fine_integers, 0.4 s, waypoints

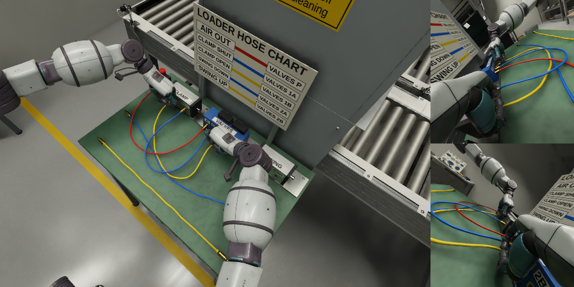R 871 -29 891, 14 39 -91, 19 89 41, 0, tips 25 47 134, 29 64 135, 9 56 78. L 884 235 892, 8 -14 -99, -21 97 -16, 0, tips 24 -49 133, 28 -63 135, 9 -56 78. Base. Camera 461 -324 1746, 42 29 -86, 65 -76 6
87088,-2947,89135,3368,29620,6237,0,2507,4715,13388,2909,6378,13549,889,5608,7833,88440,23550,89180,-3302,30551,-2335,0,2397,-4946,13312,2809,-6337,13457,869,-5556,7810,0,0,0

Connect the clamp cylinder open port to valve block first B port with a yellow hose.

87898,-2801,89050,3431,29638,6237,18,2590,5708,12892,2996,5463,12956,891,5606,7844,88387,23582,89284,-3447,30654,-2318,27,2771,-6963,12144,3202,-4735,12372,886,-5588,7876,33,0,-6
